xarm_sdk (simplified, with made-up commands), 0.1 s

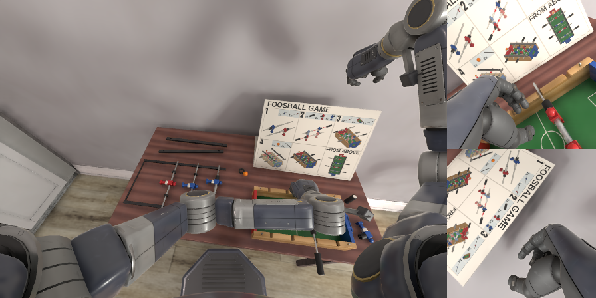R 580 -441 415, 32 -70 -64, 47 70 -53, 16, tips 15 25 125, 15 69 125, 6 43 74, -10 40 66, -22 39 59. L 321 -286 115, -2 -10 -99, -98 18 0, 27, tips 15 -26 125, 23 -67 126, 6 -68 125, -10 -40 66, -22 -39 59. Base. Head 0 53. Camera 108 -3 700, 60 0 -80, 0 -100 0
right.set_servo_cartesian([580.0, -440.5, 415.5, -140.0, 33.8, 171.4])
right.set_gripper_position(141)
right.move_thumb(14.9, 25.0, 124.7)
right.move_index(15.3, 68.5, 125.4)
right.move_middle(5.9, 43.3, 73.7)
right.move_ring(-9.9, 40.5, 65.7)
right.move_little(-21.6, 38.7, 59.3)
left.set_servo_cartesian([320.6, -285.6, 115.0, -179.9, -5.9, -100.4])
left.set_gripper_position(235)
left.move_thumb(15.1, -26.0, 124.8)
left.move_index(23.4, -67.5, 125.6)
left.move_middle(6.2, -67.6, 125.3)
left.move_ring(-9.5, -40.4, 65.8)
left.move_little(-21.6, -38.8, 59.5)
base.move(0.0, 0.0, 0.0)
head.move(-0.1, 52.8)

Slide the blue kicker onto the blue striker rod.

right.set_servo_cartesian([563.5, -449.9, 397.4, -129.8, 31.2, 178.5])
right.move_thumb(15.6, 24.9, 124.7)
right.move_index(15.0, 68.9, 125.4)
right.move_middle(5.7, 43.4, 73.9)
right.move_ring(-9.8, 40.1, 66.0)
right.move_little(-21.2, 39.1, 58.8)
left.set_servo_cartesian([326.8, -268.7, 120.4, -180.2, -5.1, -100.4])
left.set_gripper_position(236)
left.move_thumb(15.0, -26.0, 124.8)
left.move_index(23.4, -67.4, 125.6)
left.move_middle(6.2, -67.5, 125.3)
left.move_ring(-9.5, -40.3, 65.4)
left.move_little(-21.4, -38.9, 59.3)
base.move(0.1, 0.1, 0.0)
